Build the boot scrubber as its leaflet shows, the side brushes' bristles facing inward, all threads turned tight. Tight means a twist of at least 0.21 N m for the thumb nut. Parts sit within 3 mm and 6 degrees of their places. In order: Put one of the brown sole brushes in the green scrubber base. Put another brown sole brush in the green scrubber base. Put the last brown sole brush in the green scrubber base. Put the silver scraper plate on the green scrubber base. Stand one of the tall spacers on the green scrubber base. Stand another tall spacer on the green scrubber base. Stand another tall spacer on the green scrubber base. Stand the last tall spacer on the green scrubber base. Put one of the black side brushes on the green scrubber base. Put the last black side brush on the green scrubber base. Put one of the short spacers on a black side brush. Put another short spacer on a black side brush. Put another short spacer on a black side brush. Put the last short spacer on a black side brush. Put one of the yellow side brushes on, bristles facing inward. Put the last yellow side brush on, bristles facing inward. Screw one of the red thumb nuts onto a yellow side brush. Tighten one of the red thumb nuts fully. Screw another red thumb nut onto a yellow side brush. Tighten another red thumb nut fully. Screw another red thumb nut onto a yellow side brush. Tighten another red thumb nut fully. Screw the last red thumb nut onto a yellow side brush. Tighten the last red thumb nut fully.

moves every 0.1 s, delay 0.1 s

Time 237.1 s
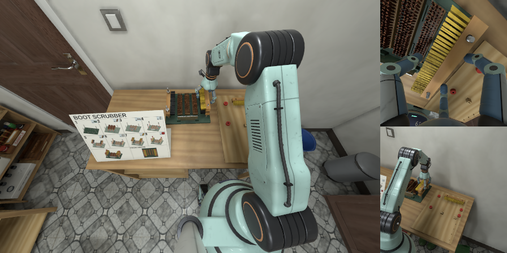C563 R528659382496600499600504505090t500446647i546527647m455527647e542547311 E500562

R500488500
R504476500500498499500m499500500
R518474503501490499500
R533481506501481500500
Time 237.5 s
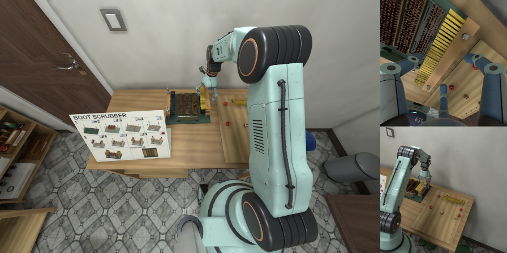C563 R530652382497600500600503508090t500447647i546527647m454526647e543545309 E500562

R543494508500475500500
R549506509500471499500
R549512509501471499500
R549513509501471499500
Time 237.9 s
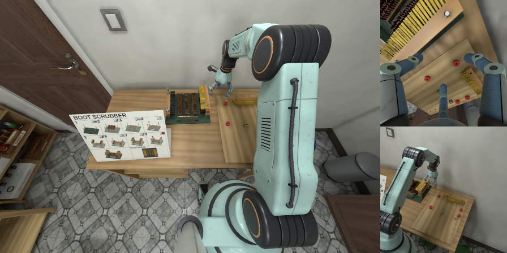C563 R549651385497600499589503546090t500447647i546527647m454526647e551545309 E500562

R549514509501471499500
R548515509501471499500
R549515509501471498500
R550515509501471498500
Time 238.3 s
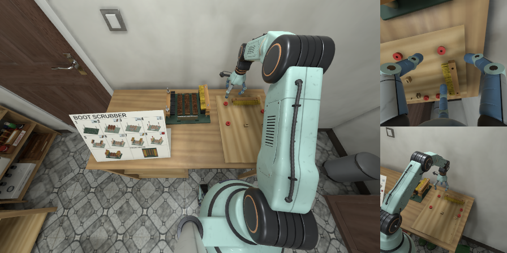C563 R571657389498600500560502580090t500447647i546527647m454526647e561551313 E500562

R548515509501471499500
R548515509500471499500
R547514509500472499500
R542514508501475499500
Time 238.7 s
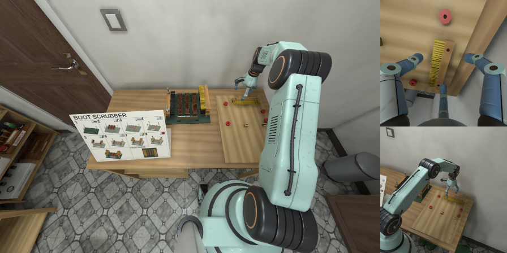C563 R592664393499600499520501598090t500447647i546527647m454526647e572561317 E500562

R529516505501483499500
R514517502501492499500
R504511501
R500503501500499499500
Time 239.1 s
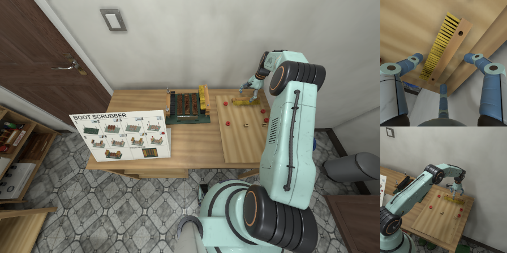C563 R603670395500600500499500600090t500447647i546527647m454526647e579571319 E500562

hold
hold
hold
R499509498500499500500
R499518497500498500500
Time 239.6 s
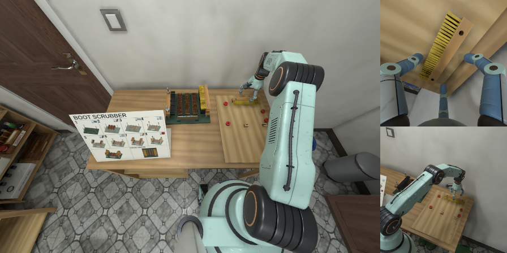C563 R603671395500600500498500600090t500447647i546527647m454526647e579572319 E500562

R499520498500498500500
R499517499
R500515499
R500513500
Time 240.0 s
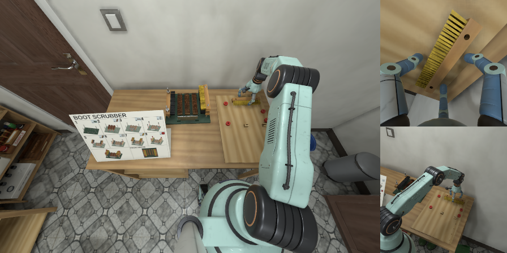C563 R602678394500600500496500600090t500447647i546527647m454526647e579575320 E500562

R500508500
hold
hold
Rt500505500i496497500m505498500
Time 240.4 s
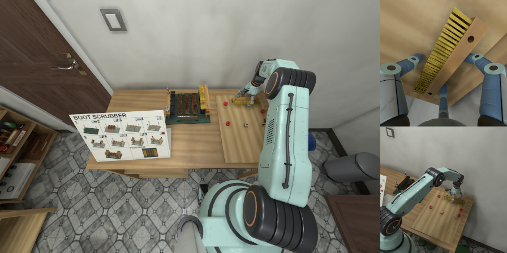C563 R602682394500600500496500600090t500447647i546527647m454526647e579578321 E500562

hold
Rt500505500m504498500
Rt500505500i496498500m504497500
Rt500505500i496498500m504497500
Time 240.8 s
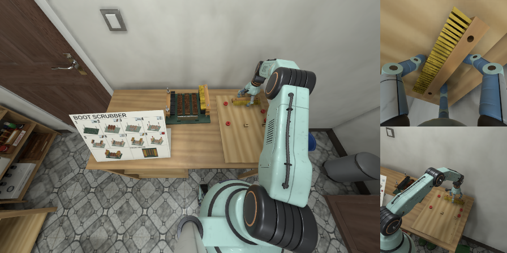C563 R602682394500600500496500600081t500452647i542524647m458525647e579577321 E500562

Rt500505500i496498500m504497500
Rt500499500i500499500m504497500
Rt500499500i501500500m504497500
Rm504497500
Rm504497500
Rt500502499i498499499m501498499
Rt500506499i493496499m505496499
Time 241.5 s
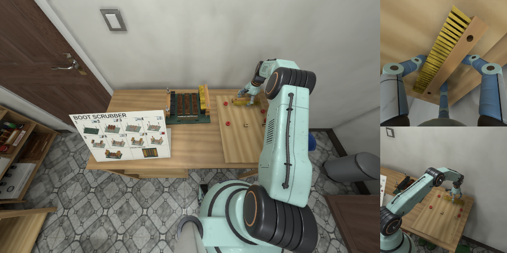C563 R602682394500600500496500600075t500452647i540524647m463522647e579577321 E500562

Rt500509499i491494498m508494498
Rt500508499i493495499
Rt500510499i495495499m507494499
Rt500509499m504493499
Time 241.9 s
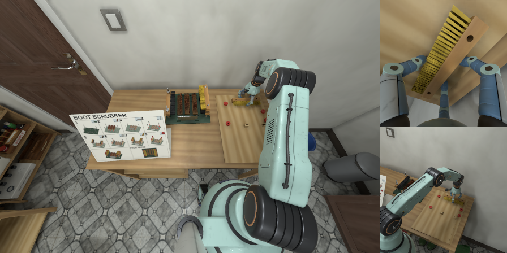C563 R602682394500600500496500600067t500454647i534522646m468521646e579577321 E500562

hold
R500498500i498494500m502493499
R500487500
R498476500500499500500
R489470498500496500500
